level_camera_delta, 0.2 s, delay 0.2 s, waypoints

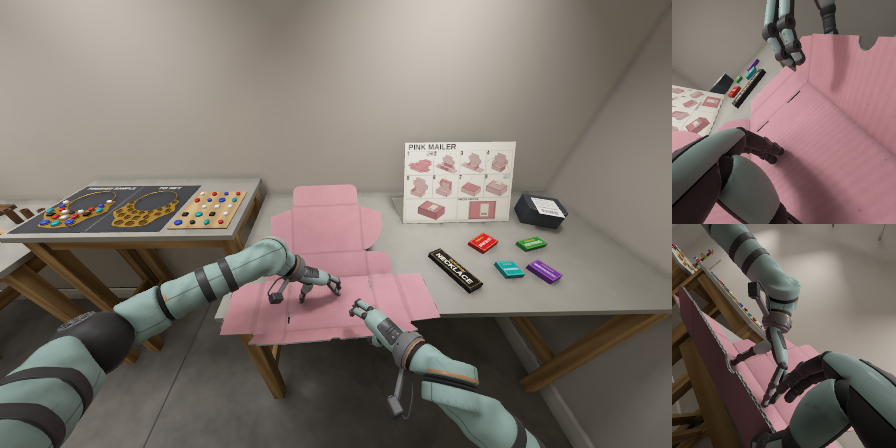R 56 485 253, -33 82 46, -48 -57 66, 44, tips 13 9 104, 17 66 105, 3 66 105. L -42 532 354, 4 100 1, -97 4 -24, 81, tips 12 12 103, 18 -89 104, 3 -90 105. Base. Camera 544, 0 62 78, 100 0 0

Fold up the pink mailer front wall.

R494484559486500491486t499510500m500499500 L499507499500499501500t500498501i500500500m501500501 B500500500
